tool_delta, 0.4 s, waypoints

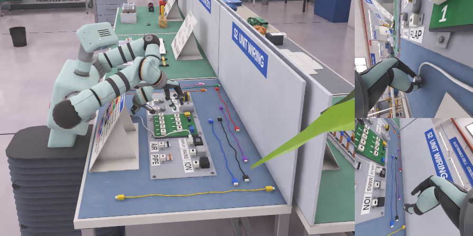R -8 586 1395, 33 94 -10, 62 -14 78, 17, tips 13 19 104, 12 60 105, 6 36 62. L -245 848 1878, -57 82 3, -4 1 -100, 2, tips 12 -29 104, 13 -49 106, 6 -38 53. Base. Camera 1660, -1 42 91, 100 2 0

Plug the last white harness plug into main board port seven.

R500500500500500500499t500500500i500500500m499500500 L500500500500500500498t501492498i501508497m500500501 B500500500
